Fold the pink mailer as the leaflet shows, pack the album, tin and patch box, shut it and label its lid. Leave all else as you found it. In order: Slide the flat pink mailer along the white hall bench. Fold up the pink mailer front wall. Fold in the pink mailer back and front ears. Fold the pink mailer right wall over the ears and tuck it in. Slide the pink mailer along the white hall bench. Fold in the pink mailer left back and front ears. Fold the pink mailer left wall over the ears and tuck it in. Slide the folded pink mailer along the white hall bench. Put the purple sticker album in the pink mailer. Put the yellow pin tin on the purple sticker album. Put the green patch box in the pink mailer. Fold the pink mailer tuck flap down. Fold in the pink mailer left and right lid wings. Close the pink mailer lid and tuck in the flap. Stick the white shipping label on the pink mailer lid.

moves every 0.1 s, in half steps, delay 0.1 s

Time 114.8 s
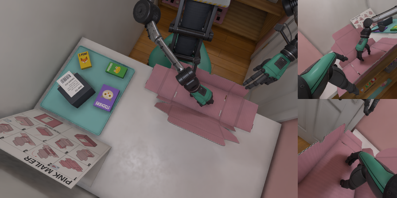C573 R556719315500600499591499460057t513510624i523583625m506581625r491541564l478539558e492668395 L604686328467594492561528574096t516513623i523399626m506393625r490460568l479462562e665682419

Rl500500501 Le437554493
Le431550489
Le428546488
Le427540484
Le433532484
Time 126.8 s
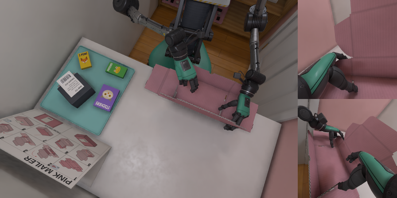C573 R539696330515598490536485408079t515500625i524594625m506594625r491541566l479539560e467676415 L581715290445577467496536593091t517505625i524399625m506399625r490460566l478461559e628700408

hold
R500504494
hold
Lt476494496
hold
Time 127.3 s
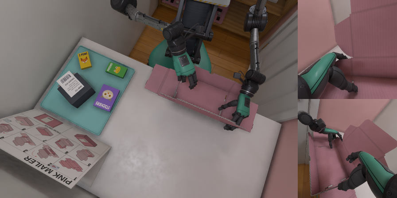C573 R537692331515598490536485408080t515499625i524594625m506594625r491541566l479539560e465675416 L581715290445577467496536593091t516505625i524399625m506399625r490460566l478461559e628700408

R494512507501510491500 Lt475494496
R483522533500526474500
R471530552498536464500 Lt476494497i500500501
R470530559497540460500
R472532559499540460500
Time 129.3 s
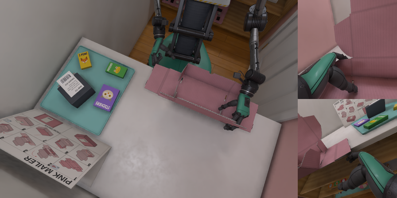C573 R516730366560543432423507436080t515499625i524594625m506594625r491541566l479539560e499690496 L581715290445577467496537593091t516505624i524399626m506399625r490460566l478461559e627700408

Li499502500
hold
hold
hold
R499470496501498502500
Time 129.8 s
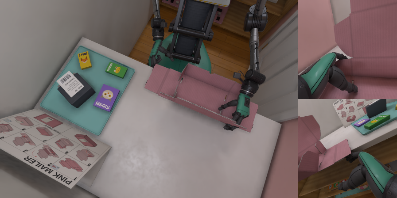C573 R516730366560543433423507436080t515499625i524594625m506594625r491541566l479539560e498691495 L581715290445577467496537593090t516505624i523400625m506399625r490460566l478461559e627700408

R496438495502496506500e461486509
R501422491503490512500e439488499 Li500500501
R512424482504484520500e429494479
R531436470505478528500e432506454 Li500501500
R548450459504474533500e442516431 Lt476494497
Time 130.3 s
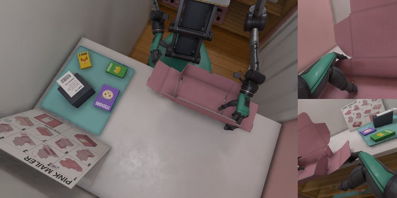C573 R517714365560551438428500430080t515499625i524594625m506594625r491541566l479539560e488689495 L581715290445577467496537593092t516505624i524396625m506399625r490460566l478461559e627700408

R559470455506472536500e453524415
R559484455506470536500
R551498456506470536500 Li500501499
R542506459506474536500 Li500501499
R529504460512496530500 Li500500498
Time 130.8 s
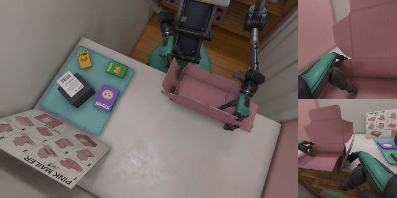C573 R530709356553572455451483415080t515499625i523595625m506594625r491541566l479539560e477694474 L581715290445577466495537593092t515506624i524399626m506399625r490460566l478461559e627700408

R524498462515520522500 Li500499498
R522494470513536510500e591536457 Li500498497
R519496473509542501500e591528470 Li500497499
R507498465509532494500e566518465 Li500500501
R494498453510520492500e525506449 Lt476495496
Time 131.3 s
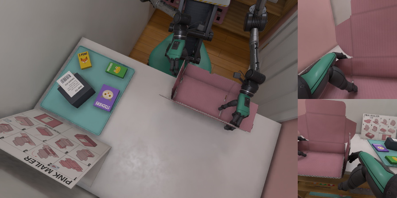C573 R535708348534582454434486427080t515499625i523593625m506594625r491541566l479539560e495702458 L581715290445577467496536593091t516504625i524397624m506399625r490460566l478461559e627700408

R486500450i501502501e491498445
R484500455505504496500i501500500e485496458
R491502471t501505501i500496500m500497500l500500499 Li499503501
Rt501512501i500493500m500494500r499500497l500500497
R501504491t501520501i500491500m500491499 Li499503502
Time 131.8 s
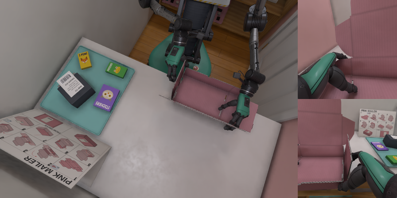C573 R532708341535582455430491429079t515498625i523592626m506593625r490541565l479539559e493702450 L581715290445577467496536593092t515505624i524397625m506399625r490460566l478461559e627700408

Rt501515501i500493501m500494500 Li500504502
Rt500510500i501494500m500497500r500500497l501500498
Rt500505499l501501498 Li500507502
Rt500502500i501498500m500501500r500500497l501501498 Lt487493500i499501500m500504500
Rt501500500m500502500r500501497l500500498 L499548496496498495500t496493501i499503501m500504501
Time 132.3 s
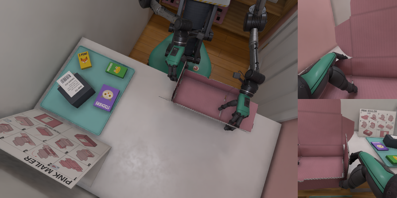C573 R532708341535582455430491429065t515506625i523587626m506586625r490541561l479540555e494702450 L581715290445577466495537593092t516505625i524396625m506400625r490460566l478461559e627700408

Rt500499500i500501500r500501498l500500499 L497548499496494495500t499481502i499508503m500509501r500500497l501500498e494504517
Ri500499500r500501500 L496548500494494496500t499469500i499516504m500514500e499504518
Ri500499500r500500502l500500502 L494546500494496496500t498466499i498518504m500514499r500500497l501499497e500504517
Rt501500500i501500500r500499503 L496540500t495471496i498519503m500512498r500500497e499504513
Rm500501500r500499503l500499503 L497526499497498499500t495482494i498523498m500517498r500500497l501500498e497502510
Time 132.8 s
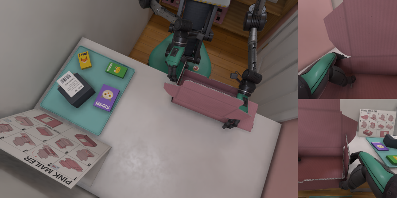C573 R532708341535582455430491429068t514504625i523587626m506588625r490541560l479540555e493702450 L581718290448577464493539592048t521474625i524406627m506416625r490460563l479460557e627700410

Rt501500500r500500503 Lt496518500i499510498m500501501r500500502l500501503e499500507
Rr500500502 Lt496528500i500501497m501490501r500501504l500501503
Rr500500502l501500501 L498520501t498533501i500487498m501479501
Lt497535501i500486499m500479500r499500504l500500502
Lt496540499m500489500r499499502l500500501
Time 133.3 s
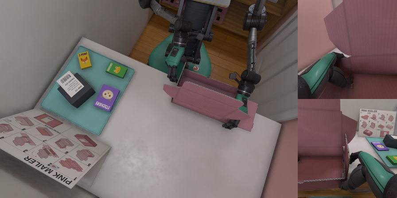C573 R532708341535582455430491429070t514503625i523588626m506588625r490541564l479539558e493701450 L581719290448576462492540591058t518478623i524407624m507404625r490461565l479461559e627700411

Rl500500501 Lt495538498i500495501m500499500r500499501
R499500498 L499500498500500500500t494541495i500499501m500504500
Lt493542492i500501501m500504500
Lt494538489i500502500
Lt495529489
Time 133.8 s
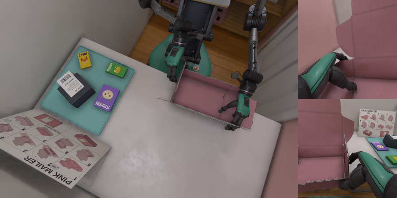C573 R532708341534583455430491429071t514503625i523589626m506588625r490541565l479539559e493701450 L582715288448575461491541591083t516502625i524404625m507404625r490460566l479461560e627700410

L496524506i500501500
Lt496524490
L497530508t496521492
L493548516505500496500t497518493
Rt501500500 L490568523507500495500t497516494
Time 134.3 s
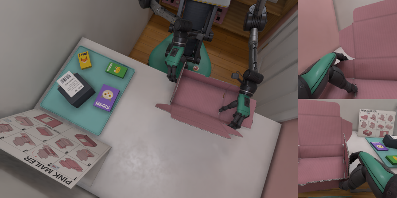C573 R532708341534583455430491430071t514503625i522590625m506588625r490541565l479539559e493701450 L582715288448576461491541591085t516505625i524405625m507404625r490460566l479461560e627700410

L487570522t497515494
Rt500497500i501504500m500506500r500500501 Lt496516495
Rt500496500l500500501 L486564508t495518495i498507501
Ri501504500r500500501 Lt495517496i497510502m499505500
Ri502501500 Lt493517497i497512503m499506501
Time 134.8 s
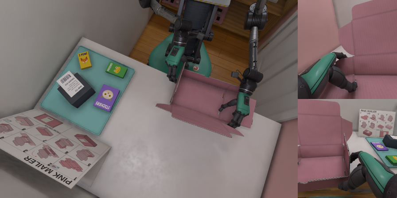C573 R532707341534582455430491430079t515500625i523595625m506593625r490541565l478539559e493701450 L582717291448576462492540591083t520496623i526397623m507400625r490460566l479461560e628700411

Lt492517497i497514503m499507501
Lt491517497i497515503m500505501
Lt490518497i497513502m500501500
Ri502498500 L486554501503498497500t489519498m500498500
Lt488519498
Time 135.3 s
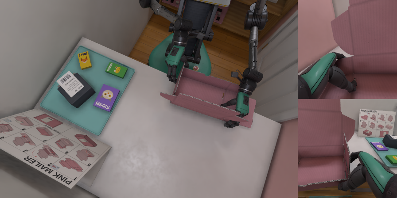C573 R532707341535582455430491429081t515499625i523596625m506594625r490541566l478539560e493701450 L582718292448577464492538592070t520493622i522409626m506406625r490460566l479461560e628700411

Ri502497501 Lt488519498i500503501
Lt487519498i500502501
Li501501501
Lt486519498i500501501
Ri502497500 Lt486519497i501501500
Li500501500
Ri502497500 Lt485519497i501501500
Rt500501500 Lt491509500i501498500m500502500
R498502490500496500500i502497500 L487554501t495506502i501497500m500505500
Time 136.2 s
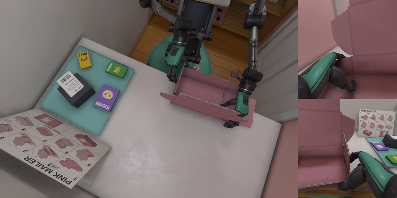C573 R532707341534582455430491430081t515498625i524595625m506594625r490541566l478539560e493701450 L582717292447577464492538592071t518492622i523406626m506405625r490460566l479461560e628700411

R493502488500492500500 L488552503t496505503
R490502485500488500500i501496501 L488550503t496500503i499504501m500502500r500500499
R489504483501488502500i501497501 L486550501t496493501i499510501m500504499r500500497l500500498
R489504483500490500500t500502500 Lt495501501i499507501m500501500l501500497
R490504485500490500500 Lt495506501i499505501m500499500r500500497
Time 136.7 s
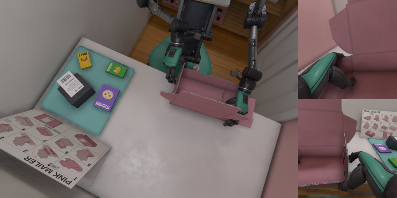C573 R530707340537582457435490425080t515498624i524594626m506594625r490541566l478539560e489701449 L581719293448577464492538592056t521479623i524404625m506411625r490460564l479461558e628701413

L490542497r500500497l501500497
R499502492
Rt500502500 Lt494513501i499503500m500499500r500499498
Lt494514501i500502500m500498500l500499499
Lt494515501i500501500
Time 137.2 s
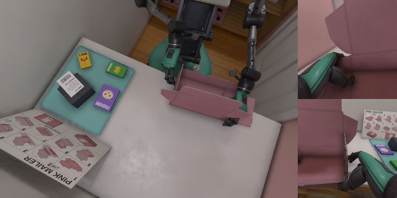C573 R529707339538582458437490423080t515499624i524594626m506594625r490541566l478539560e488700449 L581719293448577463492539592056t521478623i524404625m506409625r491460561l479461555e627701413

Ri501499500 Lt494516502m500498500r499499500l500499500
Li499501501r499500501l500500501
Ri500495500m500495500 L493542499t494517502i499501501m500499500r500500502l500500502
R501504491t500501500 L496544500m500499500r500500503l500501502
R498504490501502502500m500495500 L497546499
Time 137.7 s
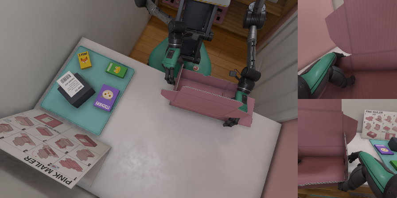C573 R529707339538582458437490423078t515499624i523593625m506592625r490541566l478539560e488700449 L581719293448577463492539592059t522478623i524401625m506407625r490459562l479460556e627701413

R498504490t500505501i501498500m500499500 L498548501t493518501l500500502
R498504490500504500500t501519501i500493501m500494500r500500498l501500498 L498548501r500500501
R498504490t501531499i500487500m500488498r500500497 Lr500500501
R498504490502502499500t502534497i499485500m500486498l501500497 Li499503500
R499504492503502501500t501526496i500484499m500488498r500500497l501500497 Lr500500501
